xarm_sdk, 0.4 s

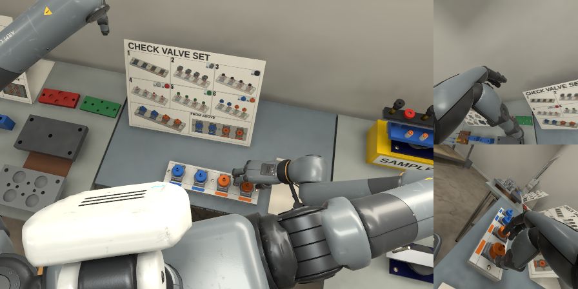R 313 -231 71, 12 20 -97, 40 89 24, 48, tips 16 15 123, 27 80 124, 6 79 125, -13 40 64. L 625 47 506, 0 0 -100, -100 0 0, 96, tips 17 13 122, 29 -106 123, 6 -107 125, -18 -107 121. Camera 24 -73 1032, 41 -9 -91, -21 -98 0
right.set_servo_cartesian([313.0, -230.6, 71.2, 166.3, 1.6, 155.4])
right.set_gripper_position(423)
right.move_thumb(16.2, 15.2, 123.5)
right.move_index(26.6, 80.3, 124.4)
right.move_middle(5.6, 78.6, 124.8)
right.move_ring(-13.2, 40.3, 64.3)
left.set_servo_cartesian([624.6, 46.9, 506.1, 180.0, 0.0, -90.0])
left.set_gripper_position(850)
left.move_thumb(16.9, 12.6, 122.0)
left.move_index(29.1, -106.0, 123.5)
left.move_middle(5.6, -106.9, 124.6)
left.move_ring(-18.0, -107.0, 121.0)

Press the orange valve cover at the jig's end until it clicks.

right.set_servo_cartesian([321.9, -210.9, 137.7, 166.3, 1.7, 155.4])
right.set_gripper_position(419)
right.move_thumb(16.3, 14.5, 123.5)
right.move_index(26.6, 78.4, 124.4)
right.move_middle(5.6, 78.8, 124.8)
right.move_ring(-13.3, 40.2, 65.9)
left.set_servo_cartesian([624.5, 47.1, 506.1, 180.0, 0.0, -90.0])
